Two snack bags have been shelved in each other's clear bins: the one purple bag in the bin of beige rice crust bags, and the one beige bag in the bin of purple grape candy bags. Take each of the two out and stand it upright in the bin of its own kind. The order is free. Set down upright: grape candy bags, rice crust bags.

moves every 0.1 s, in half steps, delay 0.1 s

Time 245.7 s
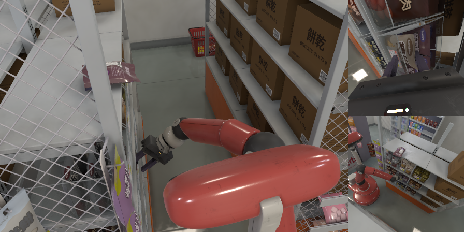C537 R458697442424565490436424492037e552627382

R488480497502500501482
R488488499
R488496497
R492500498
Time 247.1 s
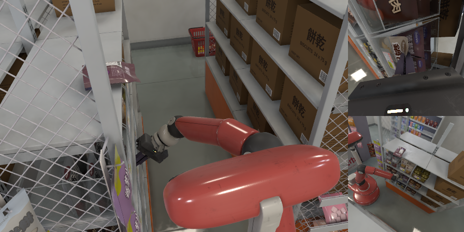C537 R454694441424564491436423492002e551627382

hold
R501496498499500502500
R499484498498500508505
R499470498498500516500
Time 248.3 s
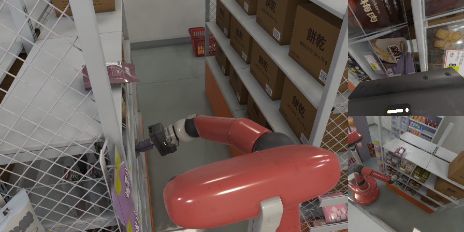C537 R459675442405529488472404496002e558626380

R559462506495500532500
R567464506496500528500
R576460509498500522500
R577450507500500516500
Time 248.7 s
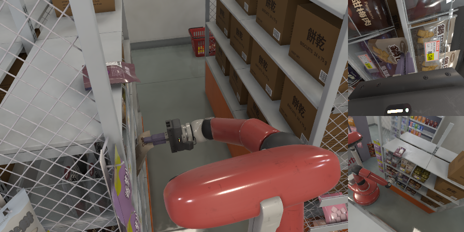C537 R471668444401507488493400500002e562625379

R563430505499498512500
R541412503499498510500
R522404502499500510500
R511400499499500510500
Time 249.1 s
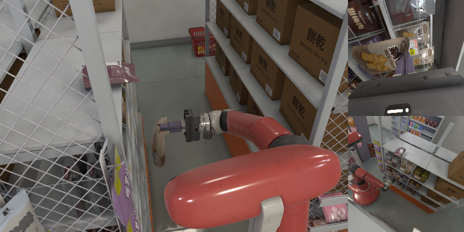C537 R484651445401497487503400500002e564623373

R505398497499500510500
R503398497499500510500
R502398499497500512500
R501396498499500512500
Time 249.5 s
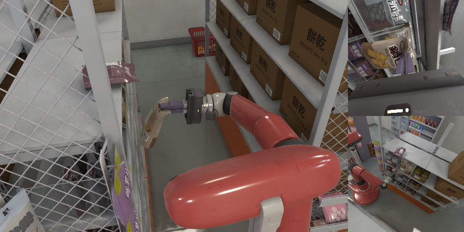C537 R485632445401491487509400501002e564622369

R492398498498500516500
R487404496497500518500
R487424496498500516500
R490446497499502512500
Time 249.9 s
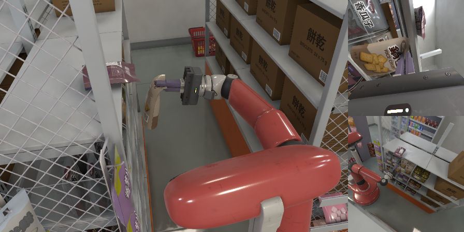C537 R483609445403480487520402503002e563622368

R494474498500502508500
hold
R502498499
hold
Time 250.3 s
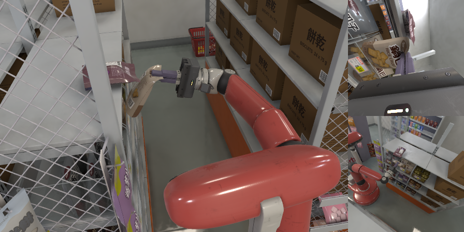C537 R481605445404476488524403503002e563622368

hold
hold
hold
hold
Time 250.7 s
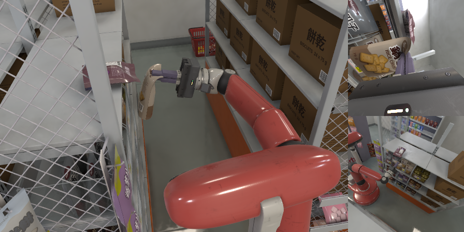C537 R481605445404476488524403503002e563622368

hold
hold
hold
hold
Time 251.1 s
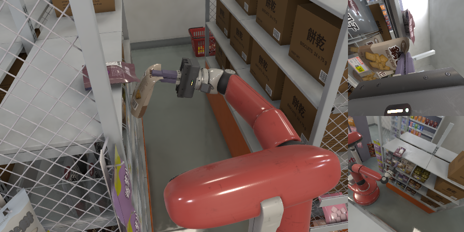C537 R481605445404476488524403503002e563622368

hold
hold
hold
hold
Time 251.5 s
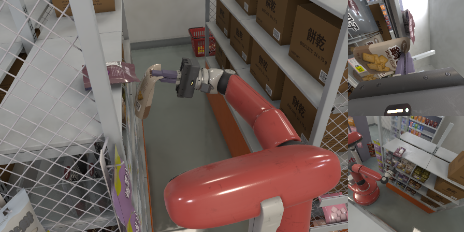C537 R481605445404476488524403503002e563622368

hold
hold
hold
hold
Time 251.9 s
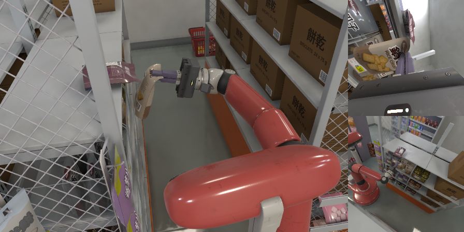C537 R481605445404476488524403503002e563622368

hold
hold
hold
hold
